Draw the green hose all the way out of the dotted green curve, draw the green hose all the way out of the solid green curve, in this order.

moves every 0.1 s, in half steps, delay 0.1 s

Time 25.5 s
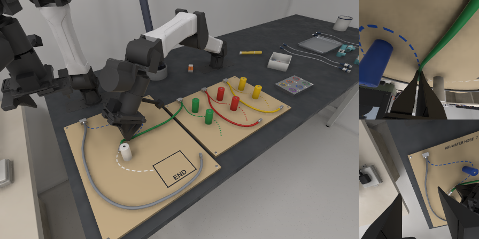C544 R417576345498600501587501550075 L457607342454579458566499425006

L507536488
L509542489
L507542491
hold
hold
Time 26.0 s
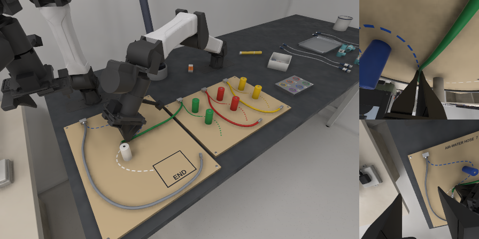C544 R417576345498600501587501550075 L457607342453578458566499425006

L507540491501500496520
hold
hold
hold
hold
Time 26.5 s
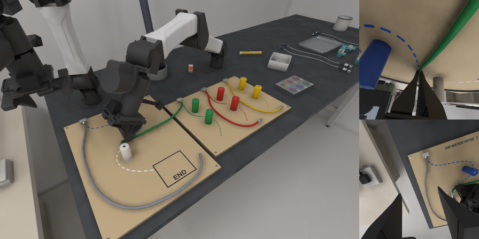C544 R417576345498600501587501550075 L457607342453578458566499425006

hold
hold
hold
L514528488
L517506491498498496500
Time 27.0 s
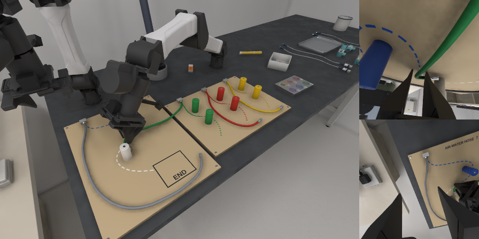C544 R417576345498600501587501550075 L456607342453578459566500425026

L526478493
L538442500
L553408501496500499540
L561384494490500503540
L569382491489500504540
